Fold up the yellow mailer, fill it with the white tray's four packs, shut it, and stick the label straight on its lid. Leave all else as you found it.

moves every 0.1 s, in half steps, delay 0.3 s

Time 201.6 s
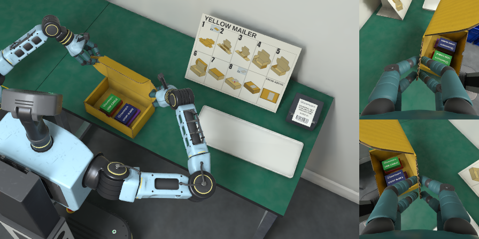C559 R496878503468574560588499547000t519493631i519506630m481508631r481494628e532855398 L433878542567574497495500400000t518509631i519494631m481490632r481505630e334868510

R462498496502580501500e494512566 L514498463500418497500t500482490m500534477r500474482
R467496500503576502500 L516498467500422497500e540510514
R470496502502568501500 L518498471500432497500i500528480
R473496505503558500500 L516498477500442497500
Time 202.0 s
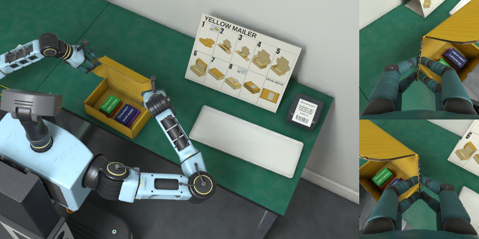C559 R491878501496574567600499506000t519494630i519506630m481508631r481495628e532855401 L434878537562574527539501408000t518508629i519495630m481491631r481504629e331868508

R482496504503540500500 L512498484500460497500
hold
R493498499500510500500 L504498495500490500500
hold
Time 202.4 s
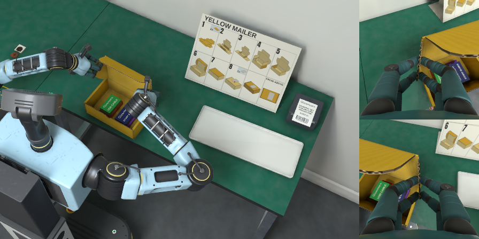C559 R487878502518573566597500474000t519494630i519507631m481508630r481495628e529858413 L436878534551573545567500425000t518508629i519495630m481492631r481504630e338870510

hold
L501498498
Rt500520488i500471480
R498498499t500515492i500477486m500477487r500517490 Lt500487493i500522486m500526485r500480488
